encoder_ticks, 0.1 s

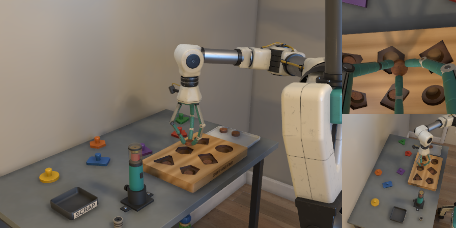R joints 89 50 -79 103 -94 96 -1, 523 -177 845, 0 0 -100, -60 -80 0, 24, tips 0 -17 199, 16 10 199, -17 10 199. Torso joints 249. Base. Camera -184 850 1425, 57 -74 -36, -80 -61 0
3064,2613,1154,3215,977,3143,2038,24,0,-17,199,16,10,199,-17,10,199,249,0,0,2048

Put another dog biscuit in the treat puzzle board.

3057,2588,1150,3201,967,3131,2043,10,0,-7,196,3,2,195,-4,2,195,249,0,0,2048
